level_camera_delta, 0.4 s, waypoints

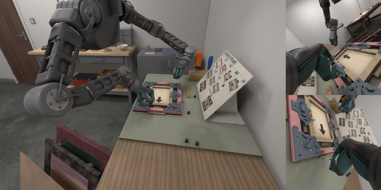R 9 475 662, 19 92 -34, 88 0 48, 0, tips 18 35 107, 19 53 108, 6 44 67, -10 41 60. L 200 437 902, -23 91 -33, 52 40 76, 10, tips 17 -29 107, 18 -65 108, 6 -43 74, -10 -40 66. Base. Camera 1392, -2 52 86, 100 5 0

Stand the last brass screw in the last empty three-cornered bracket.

R459502533471464477500t500501499i501498498m500500500r500500500 L500500500500500500499t500500500i500501500m500500500r500500500 B500500500
